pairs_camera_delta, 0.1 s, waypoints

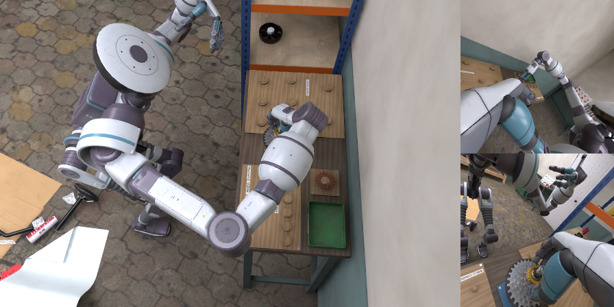R 185 -83 1617, 2 48 88, -48 -77 43, 51, tips 21 23 153, 34 94 154, 9 94 154. L -124 -422 1587, -51 85 -9, -86 -51 7, 119, tips 21 14 152, 30 -130 154, 6 -130 154. Base. Camera 2341, -2 -48 -88

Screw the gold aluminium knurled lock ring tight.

R: position x=+0 y=+0 z=+0 rotation rx=+0.1 ry=+0.3 rz=+0.3 grip=-9 thumb thumb_x=+0 thumb_y=+4 thumb_z=-1 index index_x=+0 index_y=-3 index_z=+0 middle middle_x=+0 middle_y=-2 middle_z=+0 | L: position x=+0 y=+0 z=+0 thumb thumb_x=+0 thumb_y=+0 thumb_z=+0 index index_x=+0 index_y=+0 index_z=+0 middle middle_x=+0 middle_y=+0 middle_z=+0 | base forward=+0 left=+0 turn_left=+0.0
